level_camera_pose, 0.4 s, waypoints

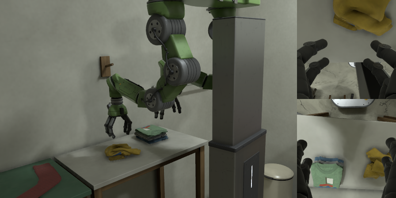R 89 361 1405, 0 100 0, -70 0 -72, 126, tips 18 -74 147, 18 74 147, -18 74 147, -18 -74 147. L -166 429 1318, 0 100 -1, 80 1 60, 72, tips 18 48 147, 18 -40 147, -18 -40 147, -18 40 147. Base. Camera 579, -1 20 98, 100 4 0
R522590601500600500430500428126t500500500i500500500m500500500r500500500 L458607579500600499580501560072t500500500i500500500m500500500r500500500 B500500500

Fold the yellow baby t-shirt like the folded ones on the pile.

L462612599500600500585500553050t500484500i500508500m500508500r500492500
